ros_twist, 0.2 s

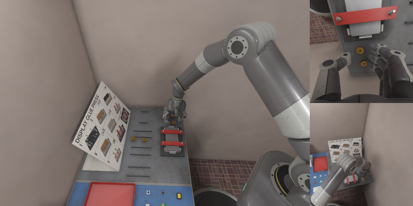R 614 -135 51, 0 0 -100, 83 56 0, 36, tips 0 -30 176, 30 29 178, 0 28 178, -30 28 178. Base. Camera 274 421 810, 49 -53 -70, -72 -70 3

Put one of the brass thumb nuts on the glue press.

twist: {linear: {x: -0.012, y: -0.004, z: -0.052}, angular: {x: 0.00, y: 0.00, z: -0.21}}
gripper: {position: 0.036}
thumb: {thumb_x: 0.000, thumb_y: 0.000, thumb_z: 0.000}
index: {index_x: 0.000, index_y: 0.000, index_z: 0.000}
middle: {middle_x: 0.000, middle_y: 0.000, middle_z: 0.000}
ring: {ring_x: 0.000, ring_y: 0.000, ring_z: 0.000}
cmd_vel: {linear: {x: 0.000, y: 0.000}, angular: {z: 0.00}}
